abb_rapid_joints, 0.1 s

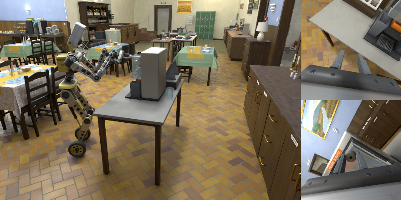R joints 48 -10 -15 93 -47 -64 76, 649 -171 453, 92 -40 1, -27 -64 -72, 30. L joints 31 21 3 125 23 -115 10, 481 289 286, 64 0 -77, -1 -100 0, 39. Torso joints 407. Base. Camera 602 -2384 856, 11 92 -38, 99 -12 0
T_ROB_R: MoveAbsJ [47.6,-10.3,-15.1,93.3,-46.7,-64.2,76.3], vmax, fine, tool0;
T_ROB_R: g_MoveTo 30.3;
T_ROB_L: MoveAbsJ [31.4,20.6,3.5,124.8,23.5,-115.2,9.7], vmax, fine, tool0;
T_ROB_L: g_MoveTo 39.4;
Set_torso [407.4];
Set_base [0.0,0.0,0.0];

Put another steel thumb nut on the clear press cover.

T_ROB_R: MoveAbsJ [47.5,-10.3,-15.0,93.1,-46.3,-63.9,90.4], vmax, fine, tool0;
T_ROB_R: g_MoveTo 20.3;
T_ROB_L: MoveAbsJ [31.5,20.6,3.5,124.7,23.5,-115.2,9.7], vmax, fine, tool0;
Set_base [0.2,0.0,0.0];
